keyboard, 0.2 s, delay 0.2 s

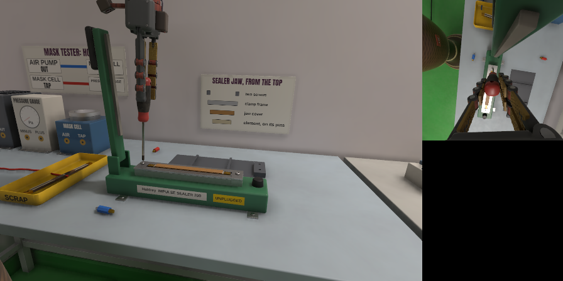R -152 43 527, -7 100 3, -2 -3 100, 31. Base. Camera 296, 1 29 96, 100 -3 0

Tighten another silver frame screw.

> d1 i2 q26 l1 x31
